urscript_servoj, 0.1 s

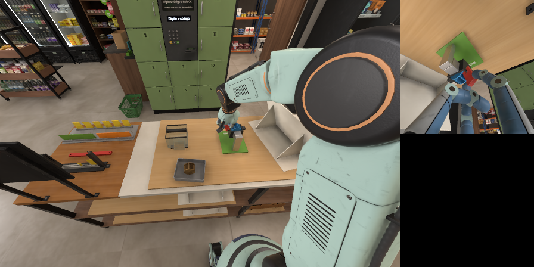R joints -9 16 105 -21 40 -1, 528 32 1079, 29 -17 -94, 88 44 19, 29, tips 0 28 103, 18 9 150, -18 8 150. Torso joints 308. Base. Head -4 48. Camera 49 205 1559, 67 -4 -74, -7 -100 0
servoj([-0.1641, 0.2844, 1.8267, -0.3647, 0.7027, -0.0261])
rq_move(202)
set_thumb([0.000, 0.028, 0.103])
set_index([0.018, 0.009, 0.150])
set_middle([-0.018, 0.008, 0.150])
set_torso([0.308])
set_base([0.000, 0.000, 0.0000])
set_head([-0.0666, 0.8334])

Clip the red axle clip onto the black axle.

servoj([-0.0289, 0.3083, 1.7411, -0.1669, 0.6388, -0.0891])
rq_move(229)
set_index([0.010, 0.008, 0.147])
set_middle([-0.010, 0.007, 0.147])
